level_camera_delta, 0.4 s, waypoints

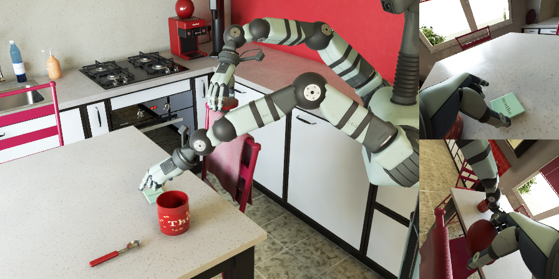R 28 476 1163, 2 100 -3, -51 -2 -86, 79, tips 11 -8 104, 18 83 106, 3 84 106, -10 83 102. L -176 640 994, -29 85 45, 84 1 54, 54, tips 13 5 104, 13 -86 105, 5 -37 62, -8 -34 55. Camera 1758, -2 46 89, 100 4 0

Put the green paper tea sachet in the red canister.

R500500500500500500486t500517503i499488502m501495501r500500500 L499519501500501500492t500498500i500502500m500500500r500500499
